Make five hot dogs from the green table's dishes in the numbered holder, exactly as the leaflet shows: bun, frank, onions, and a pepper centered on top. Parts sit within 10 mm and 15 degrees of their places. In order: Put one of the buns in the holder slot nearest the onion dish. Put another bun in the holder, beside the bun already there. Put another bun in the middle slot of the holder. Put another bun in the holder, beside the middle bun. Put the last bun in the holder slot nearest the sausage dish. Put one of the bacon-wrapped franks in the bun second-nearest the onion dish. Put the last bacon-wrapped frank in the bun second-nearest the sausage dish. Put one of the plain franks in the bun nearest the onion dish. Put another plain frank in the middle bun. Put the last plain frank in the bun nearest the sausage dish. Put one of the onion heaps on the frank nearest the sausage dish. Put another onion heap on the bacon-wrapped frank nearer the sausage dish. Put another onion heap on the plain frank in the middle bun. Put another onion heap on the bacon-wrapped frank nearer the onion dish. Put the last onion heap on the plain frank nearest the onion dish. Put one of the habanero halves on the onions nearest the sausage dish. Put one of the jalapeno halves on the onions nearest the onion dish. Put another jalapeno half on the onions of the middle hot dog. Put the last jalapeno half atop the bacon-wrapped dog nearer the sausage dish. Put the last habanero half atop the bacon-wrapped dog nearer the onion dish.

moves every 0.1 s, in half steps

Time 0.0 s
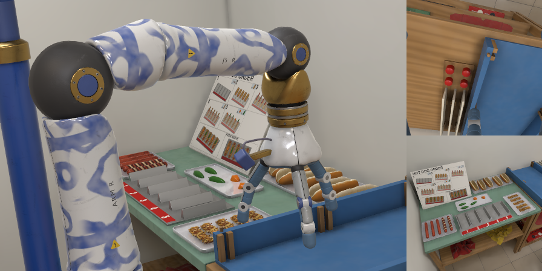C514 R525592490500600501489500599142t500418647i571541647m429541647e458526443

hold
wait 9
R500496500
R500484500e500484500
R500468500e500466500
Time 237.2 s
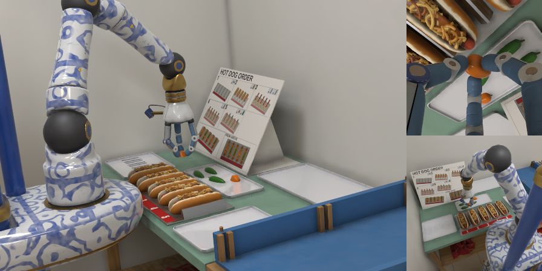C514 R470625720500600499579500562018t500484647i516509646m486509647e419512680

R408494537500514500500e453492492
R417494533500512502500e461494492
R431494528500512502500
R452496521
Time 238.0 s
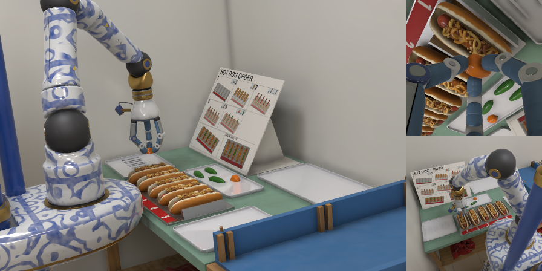C514 R447623729500600499586500552018t500484647i516509646m486509647e408510679

hold
hold
R498506498
R496514499
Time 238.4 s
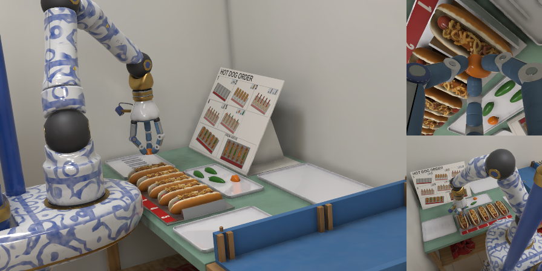C514 R447624729500600499586501552018t500484647i516509646m486509647e409510679

R496524501
R496532501502500498500
R496532501
R498528498
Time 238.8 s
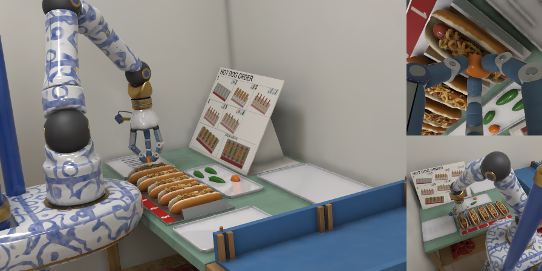C514 R446631729501600500586500551018t500484647i516509646m486509647e408512682

R500520498
R498512500t500504498i495498498m505497498
Rt500501499i498499499m502499499
Rt500499500i501500500m499500500
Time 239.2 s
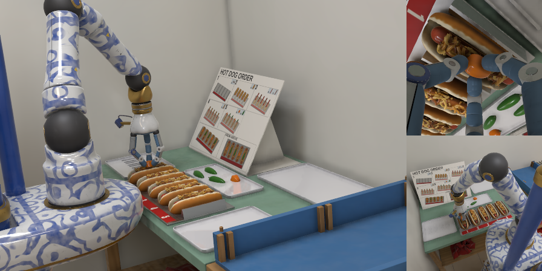C514 R446633729501600500586500551018t500484646i516509646m486509647e409513684

Rt500499500i501501500m499501500
Rt500498500i502501500m498501500
Rt500497500i502501500m498501500
Rt500494500i505503500m495503500
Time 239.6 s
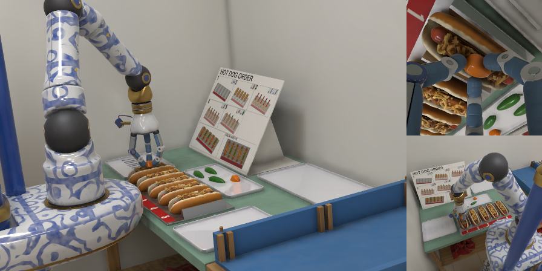C514 R446633729501600500586500551024t500481647i518510647m483510647e409513684

Rt500494500m495503500
Ri503502500
hold
Rt500499500
R500498500
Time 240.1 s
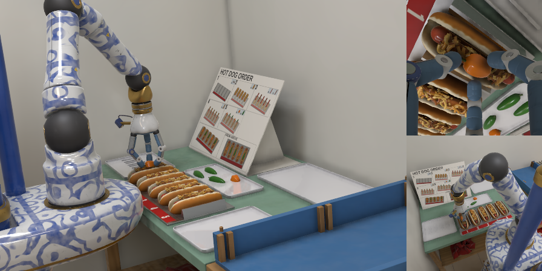C514 R446633729501600500586500551034t500475647i522512647m479513647e409513684

R500496500
hold
hold
hold
R500490500
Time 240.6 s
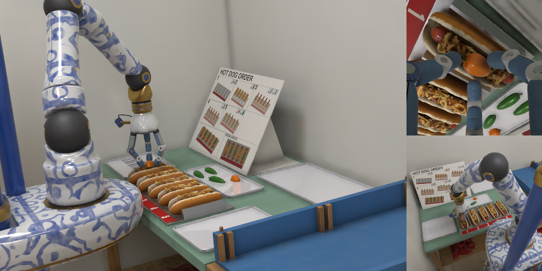C514 R446632729501600500586500552034t500475647i522512647m479513647e409513684

R500482500
R500472500
R500468498
R500472498
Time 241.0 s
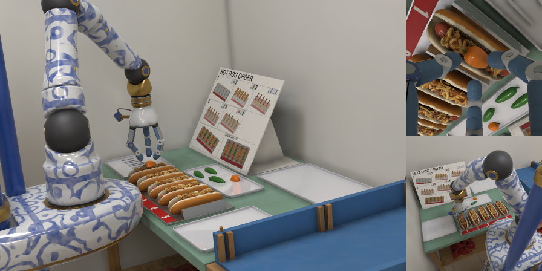C514 R446627729501600500586499552034t500475647i522512647m479513647e408511680

R500478500
R500488500
R500496500
hold
hold
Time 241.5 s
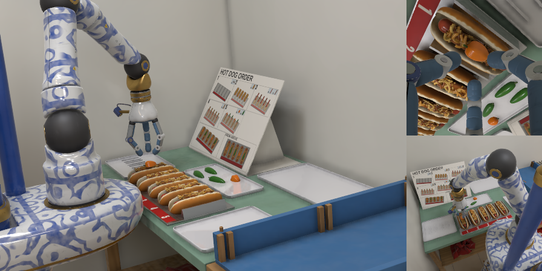C514 R446624729501600500586500552034t500475647i522512647m479513647e408510678

Rt500497501i503501501m497501501
Rt500483504i514508504m485508504
Rt500463505i532518505m468518505
Rt500455501i542525500m459524500
Rt500460496i537522496m463521496
